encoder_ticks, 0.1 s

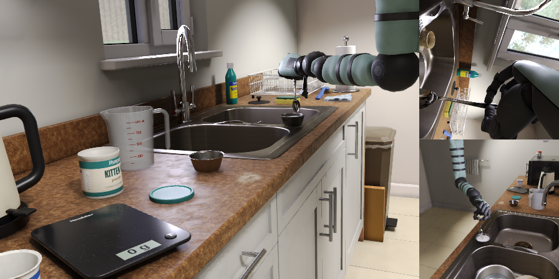R joints 43 -6 103 10 -13 -64, 344 -428 301, 3 -94 -35, 95 -8 30, 0, tips 15 36 108, 21 53 110, 5 44 67, -12 41 59, -27 38 54. Torso joints 536. Base. Camera -71 1044 429, 45 -87 -21, -89 -44 -6
2541,1978,3221,2163,1905,1316,0,15,36,108,21,53,110,5,44,67,-12,41,59,-27,38,54,536,0,0,2048

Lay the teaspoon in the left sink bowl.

2532,1964,3208,2159,1971,1292,0,16,40,106,21,49,108,5,44,67,-11,41,60,-27,39,54,536,0,0,2048
